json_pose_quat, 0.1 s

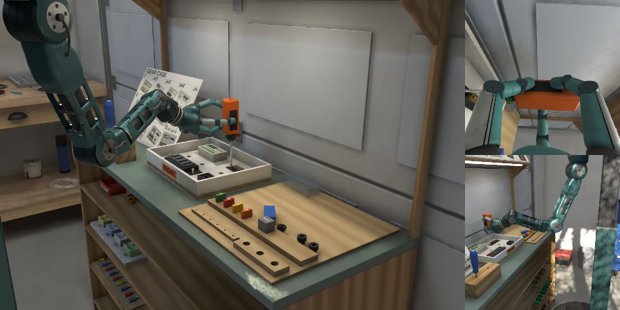R 635 146 1025, 94 -34 -3, -13 -45 88, 43, tips 0 -24 149, 21 12 149, -36 21 152. Base. Camera -148 -1057 1389, 52 79 -32, 83 -56 -1
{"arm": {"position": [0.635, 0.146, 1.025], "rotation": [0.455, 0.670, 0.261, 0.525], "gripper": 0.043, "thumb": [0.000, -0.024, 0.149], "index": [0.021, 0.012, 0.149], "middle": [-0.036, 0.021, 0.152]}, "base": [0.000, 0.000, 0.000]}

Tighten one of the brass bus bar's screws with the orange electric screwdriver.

{"arm": {"position": [0.635, 0.145, 1.014], "rotation": [0.451, 0.676, 0.262, 0.520], "gripper": 0.028, "thumb": [0.000, -0.021, 0.148], "index": [0.013, 0.007, 0.145], "middle": [-0.013, 0.007, 0.145]}}
